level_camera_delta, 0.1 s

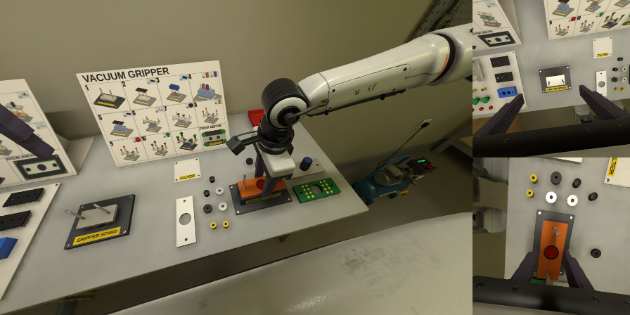R 76 402 229, 0 100 0, -24 0 97, 51. L -401 204 164, 0 100 0, 97 0 24, 128. Base. Head -14 51. Camera 1287, 0 78 63, 100 0 0

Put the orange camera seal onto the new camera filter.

R499500500500500500490 L500500500 E500499
